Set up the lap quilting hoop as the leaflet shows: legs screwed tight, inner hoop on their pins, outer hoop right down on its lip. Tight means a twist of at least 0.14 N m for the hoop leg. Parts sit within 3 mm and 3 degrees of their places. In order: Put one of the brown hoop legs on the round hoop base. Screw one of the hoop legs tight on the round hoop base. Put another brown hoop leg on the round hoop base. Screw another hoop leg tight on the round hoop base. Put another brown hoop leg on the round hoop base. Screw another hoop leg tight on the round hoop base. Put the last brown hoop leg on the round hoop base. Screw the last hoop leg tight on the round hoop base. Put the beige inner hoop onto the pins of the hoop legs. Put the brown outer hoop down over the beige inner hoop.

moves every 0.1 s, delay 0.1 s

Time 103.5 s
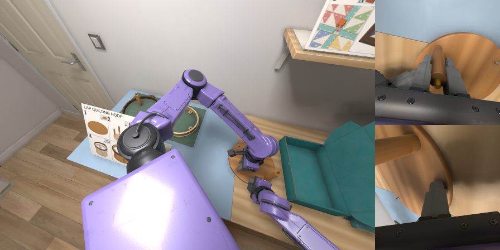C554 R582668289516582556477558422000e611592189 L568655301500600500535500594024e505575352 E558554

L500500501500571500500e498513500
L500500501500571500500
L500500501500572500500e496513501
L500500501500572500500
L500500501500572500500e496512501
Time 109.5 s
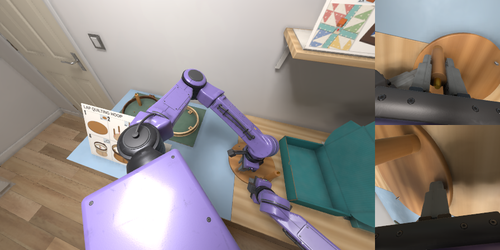C554 R582668288516582556477558422000e611592189 L567654301500600500544500590024e505575352 E558554

L500500501500571500500e497511501
L500500501500571500500e496514501
L500500501500572500500
L500500501500572500500e499512499
L500500501500572500500
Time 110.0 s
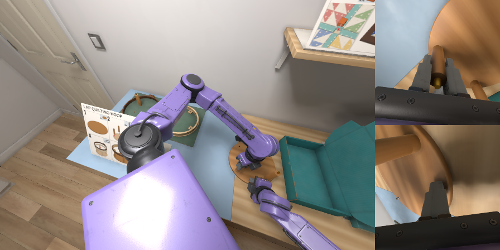C554 R582668288516582556477558422000e611592189 L567654301500600500598500520024e504579352 E558554

L500500501500572500500e497512500
L500500501500571500500
L500500501500571500500e496513500
L500500501500571500500
L500500501500572500500e496512500
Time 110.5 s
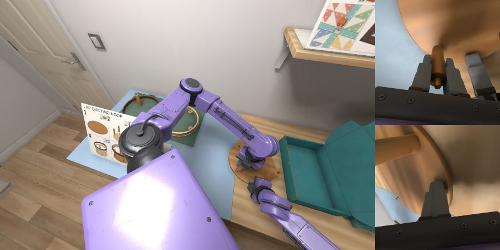C554 R582668289516582556477558422000e611592189 L567654301500600500560500420024e503585352 E558554

L500500501500572500500
L500500501500572500500e497511499
L500500501500571500500
L500500501500567500500e497510499
L500500501500549500500
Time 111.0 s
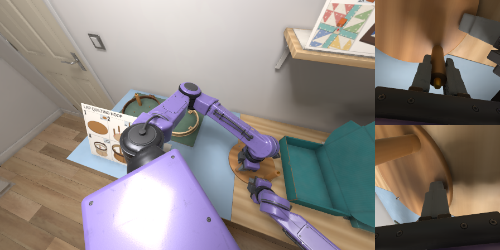C554 R582668289516582556477558422000e611592189 L567655301500600500472500404024e502588352 E558554

hold
hold
hold
hold
hold
